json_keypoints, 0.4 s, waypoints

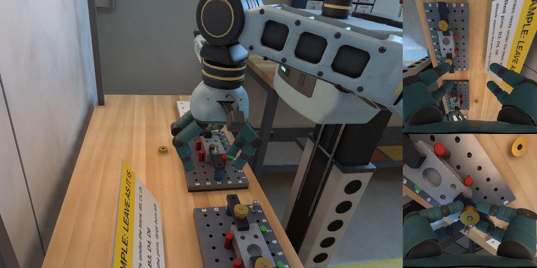R 312 -110 72, 0 0 -100, 74 -67 0, 16, tips 19 -16 109, 19 16 109, -19 17 109, -19 -16 109. L 403 300 251, 0 0 -100, 100 -1 0, 64, tips 19 40 124, 19 -39 124, -19 -40 124, -19 40 124. Base. Camera 513 667 516, -20 -84 -50, -98 18 9
{"right": {"points": [311.7, -110.2, 192.3, 298.7, -98.1, 72.3, 325.7, -122.6, 72.4], "thumb": [18.6, -16.4, 108.6], "index": [18.6, 16.2, 109.1], "middle": [-18.6, 16.6, 108.9], "ring": [-18.6, -16.2, 108.6]}, "left": {"points": [402.8, 300.2, 371.1, 444.5, 299.8, 251.1, 360.9, 300.7, 251.1], "thumb": [18.7, 40.3, 123.9], "index": [18.6, -39.5, 124.1], "middle": [-18.6, -39.5, 123.7], "ring": [-18.6, 39.9, 124.0]}, "base": [0.0, 0.0, 0.000]}

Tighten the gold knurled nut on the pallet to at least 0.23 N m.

{"right": {"points": [312.7, -109.8, 192.6, 296.0, -117.9, 72.7, 329.1, -102.8, 72.6], "index": [18.6, 16.7, 108.8], "middle": [-18.6, 16.5, 108.9], "ring": [-18.6, -16.1, 108.7]}, "left": {"points": [402.8, 300.3, 371.0, 444.5, 299.9, 251.0, 360.8, 300.9, 251.0], "thumb": [18.7, 40.5, 123.9], "middle": [-18.6, -39.3, 123.5], "ring": [-18.6, 40.2, 124.1]}, "base": [0.1, -0.1, 0.000]}
